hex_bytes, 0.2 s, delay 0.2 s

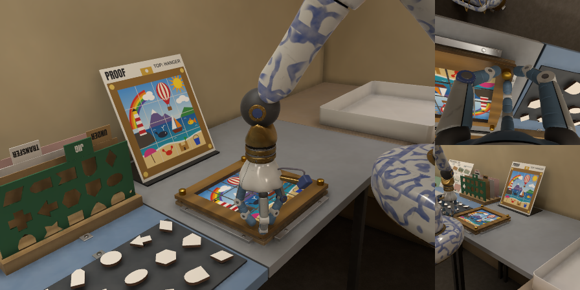R 67 456 682, 0 100 0, -86 0 -51, 26, tips 0 -22 146, 18 10 146, -18 10 145. Base. Camera 1321, -2 37 93, 100 6 0

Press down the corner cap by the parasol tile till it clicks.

8018037D0800800800C79800800800800800800800800800800800800
